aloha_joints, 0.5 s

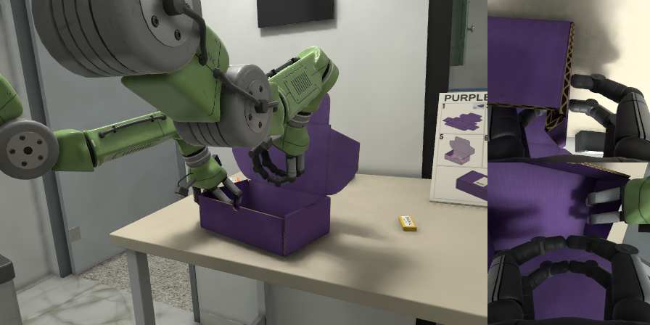R joints -9 -18 63 57 64 -111 -45, 501 -16 125, 10 49 -87, -7 87 48, 0, tips 18 -10 129, 18 5 129, -18 7 129, -18 -7 129. L joints -11 -22 35 85 26 -89 -57, 489 117 27, 38 -7 -92, 8 100 -4, 9, tips 18 8 126, 18 -17 127, -18 -16 129, -18 7 127. Torso joints 780. Base. Camera -179 -495 352, 76 61 -22, 62 -78 -6
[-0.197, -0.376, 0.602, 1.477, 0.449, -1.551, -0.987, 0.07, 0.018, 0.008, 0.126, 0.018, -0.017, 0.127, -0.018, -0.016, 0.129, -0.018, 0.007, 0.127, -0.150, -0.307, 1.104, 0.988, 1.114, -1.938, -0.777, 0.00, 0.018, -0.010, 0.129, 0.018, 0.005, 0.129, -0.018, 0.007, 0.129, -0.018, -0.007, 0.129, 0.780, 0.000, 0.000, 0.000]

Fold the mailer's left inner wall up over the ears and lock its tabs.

[-0.195, -0.377, 0.602, 1.478, 0.451, -1.549, -0.990, 0.06, 0.018, 0.009, 0.126, 0.018, -0.015, 0.126, -0.018, -0.005, 0.122, -0.018, -0.001, 0.123, -0.106, -0.240, 0.959, 0.959, 1.410, -1.725, -1.072, 0.00, 0.018, -0.002, 0.125, 0.018, -0.007, 0.120, -0.018, -0.006, 0.120, -0.018, 0.006, 0.120, 0.780, 0.000, 0.000, 0.000]
